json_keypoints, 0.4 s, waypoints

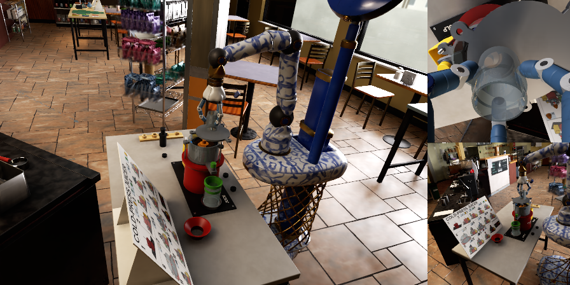R 416 25 357, 0 1 -100, 77 64 1, 48, tips 0 -32 146, 29 17 146, -27 16 146. Base. Camera 834 1052 878, -34 -80 -50, -94 34 9
{"arm": {"points": [416.5, 23.5, 476.9, 390.1, 2.9, 356.7, 442.6, 46.8, 357.1], "thumb": [0.0, -32.3, 145.7], "index": [28.7, 17.0, 145.8], "middle": [-26.7, 15.7, 145.6]}, "base": [0.0, 0.0, 0.000]}

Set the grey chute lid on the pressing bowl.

{"arm": {"points": [433.9, -28.0, 451.4, 416.0, -48.9, 331.4, 451.8, -7.3, 331.4], "thumb": [0.0, -6.1, 134.2], "index": [-3.7, -2.1, 128.3], "middle": [4.1, -1.7, 128.5]}, "base": [0.1, -0.1, 0.000]}
